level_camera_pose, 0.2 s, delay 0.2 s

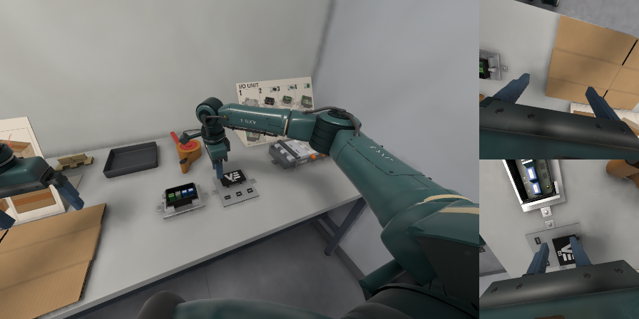R -75 382 434, 1 100 0, -37 0 93, 42. L -416 307 215, 0 100 0, -93 0 -37, 110. Base. Camera 466, 0 61 79, 100 0 0
R481596358501600500463500593042 L396577304500600500407500463110 B500500500

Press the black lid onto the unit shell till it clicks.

R493601365501600500463500593077
